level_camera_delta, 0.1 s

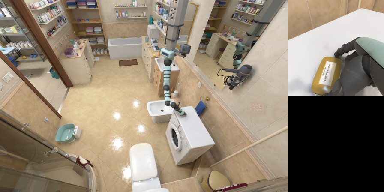R 586 1333 939, 42 83 37, 60 5 -80, 68, tips 15 -10 124, 26 102 125, 5 43 74, -11 40 66, -27 38 59. Base. Camera 1356, 1 72 69, 100 -2 0

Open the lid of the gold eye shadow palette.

R498501497511500489501t500500500i500501500m500500500r500500500l500500500 B500500500
